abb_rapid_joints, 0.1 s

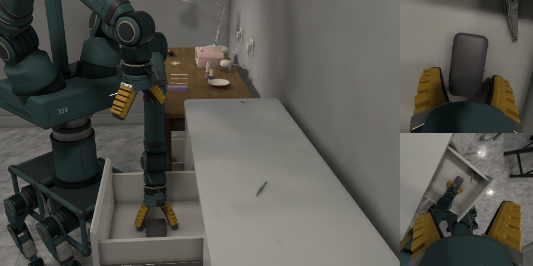R joints -9 37 -7 89 -19 57 15, 601 -172 983, 0 0 -100, 0 -100 0, 87. L joints -20 92 -11 80 -8 -4 -19, 547 -78 565, 24 -24 -94, -71 -70 0, 73. Torso joints 75. Camera 1301 -801 1363, -57 70 -42, 77 64 2
T_ROB_R: MoveAbsJ [-9.5,37.3,-7.0,89.1,-19.0,56.7,14.7], vmax, fine, tool0;
T_ROB_R: g_MoveTo 87.0;
T_ROB_L: MoveAbsJ [-19.6,92.3,-10.5,80.3,-7.6,-3.7,-19.2], vmax, fine, tool0;
T_ROB_L: g_MoveTo 73.4;
Set_torso [74.8];

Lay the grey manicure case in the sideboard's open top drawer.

T_ROB_L: MoveAbsJ [-21.0,88.1,-10.6,84.7,-7.3,-3.7,-18.9], vmax, fine, tool0;
T_ROB_L: g_MoveTo 72.5;
